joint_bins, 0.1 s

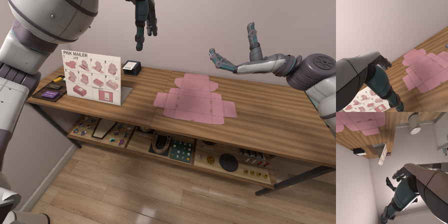R joints 72 57 -52 112 -28 33 -30, 701 -77 449, 55 67 50, -40 74 -54, 119, tips 21 -14 152, 30 130 154, 6 130 154. L joints 91 49 -42 118 62 -107 50, 655 226 452, 0 0 -100, -100 0 0, 119, tips 22 14 152, 30 -130 154, 6 -130 154. Torso joints 516. Base. Head 14 49. Camera 165 19 636, 64 16 -75, 25 -97 0

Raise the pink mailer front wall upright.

126 128 126 128 142 111 155 255 128 128 128 128 128 128 128 128 128 128 128 128 128 128 128 128 255 128 128 128 128 128 128 128 128 128 128 128 128 128 128 128
